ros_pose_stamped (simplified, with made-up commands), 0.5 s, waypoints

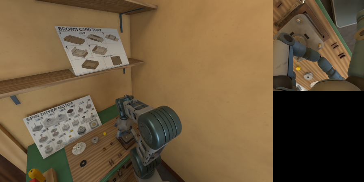R 447 33 143, 0 0 -100, -48 88 0, 2, tips 0 -10 128, 108 0 150, 0 11 128, -107 0 151. Base. Camera 23 129 728, 80 -33 -50, -38 -93 0
pose: {position: {x: 0.4471, y: 0.0330, z: 0.1430}, orientation: {x: -0.248, y: 0.969, z: -0.002, w: 0.001}}
gripper: {position: 0.0017}
thumb: {thumb_x: 0.0000, thumb_y: -0.0100, thumb_z: 0.1276}
index: {index_x: 0.1077, index_y: 0.0000, index_z: 0.1503}
middle: {middle_x: 0.0000, middle_y: 0.0107, middle_z: 0.1282}
ring: {ring_x: -0.1070, ring_y: 0.0000, ring_z: 0.1507}
base: {forward: 0.0000, left: 0.0000, turn_left: 0.000}

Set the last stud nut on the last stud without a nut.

pose: {position: {x: 0.4449, y: 0.0360, z: 0.1282}, orientation: {x: -0.316, y: 0.949, z: -0.001, w: 0.000}}
gripper: {position: 0.0003}
thumb: {thumb_x: 0.0000, thumb_y: -0.0087, thumb_z: 0.1259}
index: {index_x: 0.1073, index_y: 0.0000, index_z: 0.1505}
middle: {middle_x: 0.0000, middle_y: 0.0067, middle_z: 0.1242}
ring: {ring_x: -0.1073, ring_y: 0.0000, ring_z: 0.1509}
